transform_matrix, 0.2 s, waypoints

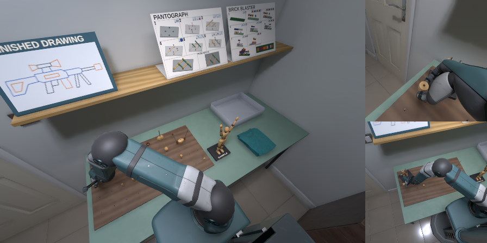R 496 462 121, -10 41 -91, 97 25 0, 11, tips 15 28 124, 15 64 125, 7 44 66. Base. Head -28 47. Camera 11 136 947, 61 -32 -73, -46 -89 0
matrix: -0.224 0.969 -0.105 0.496 0.877 0.248 0.411 0.462 0.424 0.000 -0.906 0.121; gripper: 0.011; thumb: 0.015 0.028 0.124; index: 0.015 0.064 0.125; middle: 0.007 0.044 0.066
base: 0.000 0.000 0.000
head: -0.481 0.818

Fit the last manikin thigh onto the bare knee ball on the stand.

matrix: -0.178 0.981 -0.083 0.533 0.888 0.196 0.416 0.445 0.424 0.000 -0.906 0.155; gripper: 0.000; thumb: 0.016 0.038 0.121; index: 0.017 0.054 0.122; middle: 0.007 0.043 0.064
